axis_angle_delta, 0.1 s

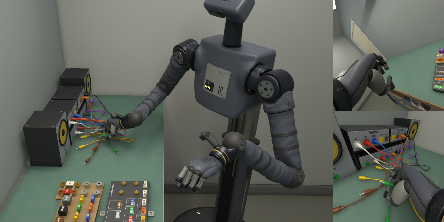R 403 -443 43, 52 -22 -83, -20 -97 13, 1, tips 17 35 106, 20 56 108, 6 45 63, -10 43 55, -22 42 50. L 528 259 264, 57 0 -82, -82 0 -57, 9, tips 18 -30 106, 18 -65 108, 7 -43 74, -10 -40 66, -21 -39 59. Base. Camera 1036 760 929, -57 -66 -48, -76 64 2

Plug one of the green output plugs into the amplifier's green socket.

right position: 1.0 -2.4 0.1; rotation: -0.10 0.03 -1.00 17.6; gripper: 0.1; thumb: 0.2 1.6 -0.9; index: 0.2 -1.5 -1.0; middle: 0.0 0.0 0.0; ring: 0.0 0.0 0.0; little: 0.0 0.0 0.0
left position: 0.0 0.0 0.0; thumb: 0.0 0.0 0.0; index: 0.0 0.0 0.0; middle: 0.0 0.0 0.0; ring: 0.0 0.0 -0.1; little: 0.0 0.0 0.0
base: 0.0 0.0 0.0
